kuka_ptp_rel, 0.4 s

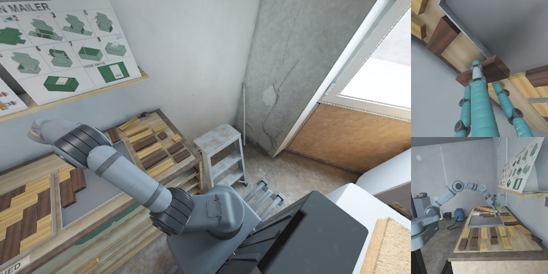R joints -56 31 44 66 -34 46 117, 727 330 96, 57 1 -82, -82 0 -57, 52. Torso joints 678. Base. Camera 1 121 659, 52 -41 -75, -62 -79 0

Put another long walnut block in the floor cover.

PTP_REL {A1 -11.49, A2 5.63, A3 -3.72, A4 9.52, A5 -5.97, A6 -3.35, A7 12.76}
GRIP(42.1)
